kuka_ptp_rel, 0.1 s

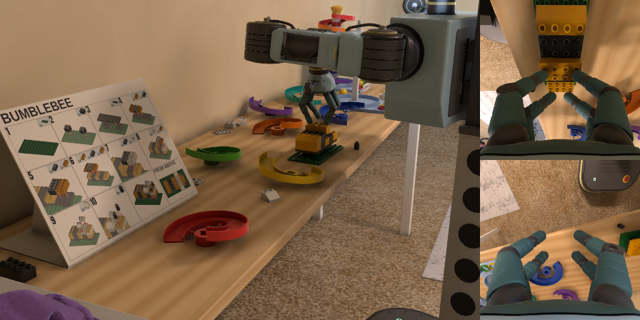R joints 129 105 -109 132 -85 109 119, 308 -395 189, 2 1 -100, 0 100 1, 40, tips 18 -28 131, 19 28 131, -19 27 131, -19 -27 131. L joints 93 12 -95 97 -88 78 97, 404 -68 106, 2 -13 -99, 98 20 -1, 35, tips 19 25 131, 19 -25 131, -19 -14 128, -19 14 128. Torso joints 568. Base. Camera -503 1320 492, 63 -72 -30, -75 -66 0

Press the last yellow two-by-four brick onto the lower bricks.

R: GRIP(39.3)
L: PTP_REL {A1 -0.31, A2 0.10, A3 -0.31, A4 0.17, A5 -0.37, A6 -0.33, A7 0.10}
L: GRIP(19.6)
